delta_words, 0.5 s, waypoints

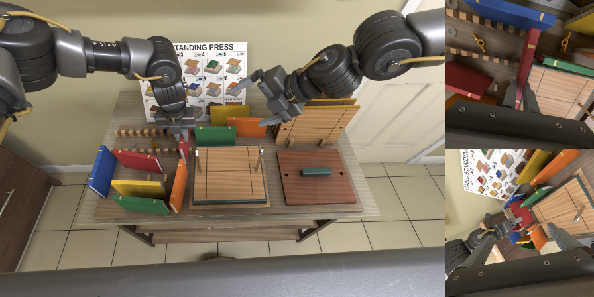R 69 406 392, -65 71 28, 65 71 -28, 110. L -133 579 420, 1 100 0, 100 -1 2, 14. Base. Camera 724, 0 84 55, 100 0 0

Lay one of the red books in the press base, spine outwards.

R near 1 tipaway 0 L right 10 up 116 away 12 tipaway 1 cw 9 tipright 16 close 7 B500500500
